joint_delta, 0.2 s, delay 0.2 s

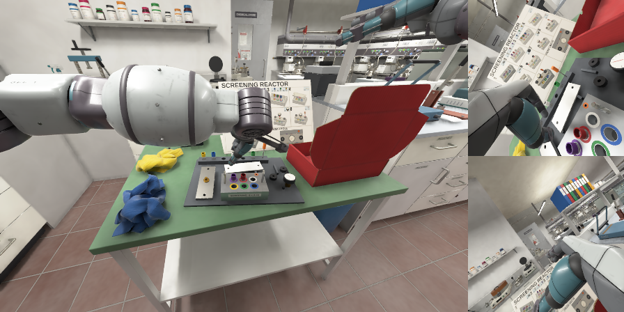R joints 80 60 8 134 -132 81 -77, 650 -363 453, 78 57 -26, 62 -75 24, 119, tips 21 -14 152, 30 130 154, 6 130 155. L joints 139 18 -96 111 54 -88 62, 725 -106 102, 24 35 -91, -90 43 -7, 12, tips 21 -35 153, 23 -81 154, 9 -54 92. Torso joints 285. Camera 264 -17 406, 83 -16 -54, -19 -98 0

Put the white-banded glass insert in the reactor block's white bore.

R503501499499501501500500 L486465489369492556438499t500499500i500501500m500500500 T498
